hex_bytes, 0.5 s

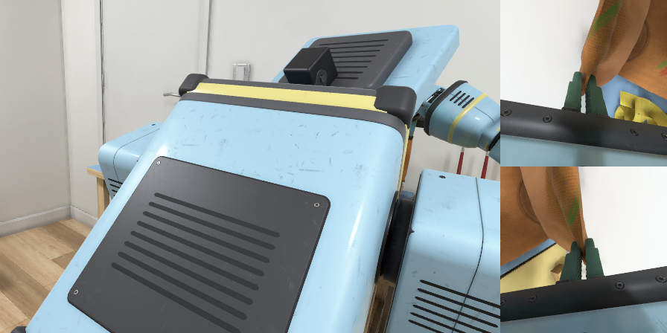R 474 75 904, 39 55 74, 29 -83 47, 8. L 366 72 973, 48 55 68, -29 83 -47, 8. Base. Camera 1058, 2 23 97, 100 -9 0

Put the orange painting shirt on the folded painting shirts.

8016B575783B803801F0080C9417587AC8057F9F04800800800
